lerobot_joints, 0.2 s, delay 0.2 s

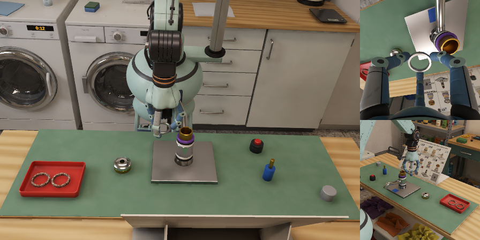R joints 1 18 108 -1 47 -44, 445 -7 166, -1 -1 -100, 72 69 -1, 48, tips 0 -32 146, 27 16 146, -28 16 147. Torso joints 280. Base. Camera 1175 -7 764, -79 5 -62, 3 100 5
{"j1.pos": 0.5, "j2.pos": 17.6, "j3.pos": 108.4, "j4.pos": -0.8, "j5.pos": 46.7, "j6.pos": -43.8, "grip.pos": 34, "thumb_x.pos": 0.0, "thumb_y.pos": -32.3, "thumb_z.pos": 146.3, "index_x.pos": 27.3, "index_y.pos": 15.6, "index_z.pos": 146.3, "middle_x.pos": -27.8, "middle_y.pos": 16.2, "middle_z.pos": 146.6, "t1.pos": 280.0, "forward.pos": 0.0, "left.pos": 0.0, "turn_left.pos": 0.0}

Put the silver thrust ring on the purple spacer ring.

{"j1.pos": -7.8, "j2.pos": 16.3, "j3.pos": 109.1, "j4.pos": -2.1, "j5.pos": 47.5, "j6.pos": -28.0, "grip.pos": 23, "thumb_x.pos": 0.0, "thumb_y.pos": -26.6, "thumb_z.pos": 144.7, "index_x.pos": 19.7, "index_y.pos": 11.2, "index_z.pos": 143.8, "middle_x.pos": -19.8, "middle_y.pos": 10.9, "middle_z.pos": 143.8, "t1.pos": 280.0, "forward.pos": -0.1, "left.pos": -0.1, "turn_left.pos": 0.0}
